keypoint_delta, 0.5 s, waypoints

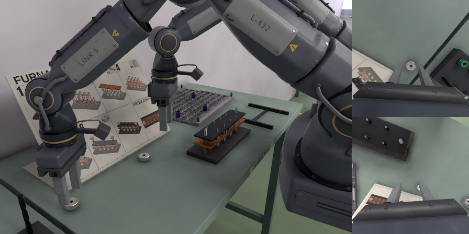R -29 312 699, 0 100 0, -20 0 -98, 48. L -229 374 478, 0 100 0, -12 0 -99, 44. Base. Camera 418, 0 39 92, 100 1 0

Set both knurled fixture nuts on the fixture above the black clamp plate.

R448525478519500488480501514 L500500500 B500500500
